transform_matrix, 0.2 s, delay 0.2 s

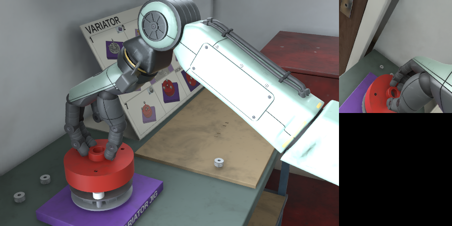R 634 -12 926, 3 0 -100, 100 3 3, 27, tips 19 33 148, 31 78 150, 7 80 149, -13 52 68. Camera 238 451 1278, 44 -79 -43, -88 -48 0
matrix: -0.033 0.999 0.029 0.634 0.999 0.033 -0.001 -0.012 -0.002 0.029 -1.000 0.926; gripper: 0.027; thumb: 0.019 0.033 0.148; index: 0.031 0.078 0.150; middle: 0.007 0.080 0.149; ring: -0.013 0.052 0.068

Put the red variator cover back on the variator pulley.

matrix: -0.033 0.999 0.032 0.634 0.999 0.033 0.000 -0.012 -0.001 0.032 -0.999 0.924; gripper: 0.012; thumb: 0.022 0.055 0.142; index: 0.029 0.067 0.147; middle: 0.007 0.070 0.146
